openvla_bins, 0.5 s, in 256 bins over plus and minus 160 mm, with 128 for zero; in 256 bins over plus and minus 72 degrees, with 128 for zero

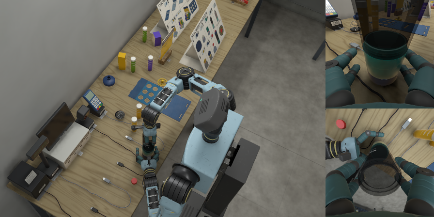R -72 147 1734, -7 54 84, -16 -84 52, 52, tips 20 -34 130, 19 34 131, -19 38 131, -19 -38 131. L -88 235 1863, -14 -67 73, 99 -7 13, 85, tips 19 51 131, 19 -50 131, -19 -50 131, -19 49 131. Base. Camera 1737, 7 -54 -84

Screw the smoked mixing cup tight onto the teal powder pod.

127 129 131 128 128 128 85 128 124 130 128 134 133 128 134 133 128 122 133 128 128 128 128 128 128 187 128 126 128 128 130 128 128 130 128 128 126 128 128 128 128
